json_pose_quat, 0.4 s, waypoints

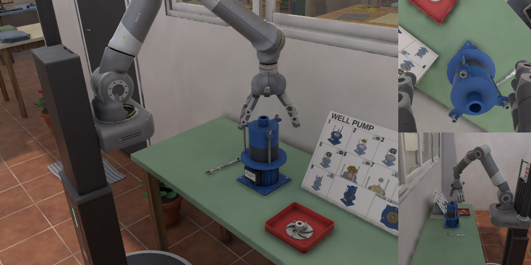R 483 -295 290, 0 0 -100, -69 72 0, 152, tips 0 -91 176, 30 89 181, 0 88 178, -30 90 178. Camera -330 -1245 891, 44 78 -45, 85 -53 -8
{"arm": {"position": [0.483, -0.295, 0.290], "rotation": [0.001, -0.372, 0.928, -0.002], "gripper": 0.152, "thumb": [0.000, -0.091, 0.176], "index": [0.030, 0.089, 0.181], "middle": [0.000, 0.088, 0.178], "ring": [-0.030, 0.090, 0.178]}}

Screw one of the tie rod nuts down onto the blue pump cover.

{"arm": {"position": [0.484, -0.296, 0.299], "rotation": [0.002, -0.602, 0.798, -0.002], "gripper": 0.122, "thumb": [0.000, -0.075, 0.176], "index": [0.030, 0.070, 0.178], "middle": [0.000, 0.067, 0.178], "ring": [-0.030, 0.069, 0.178]}}
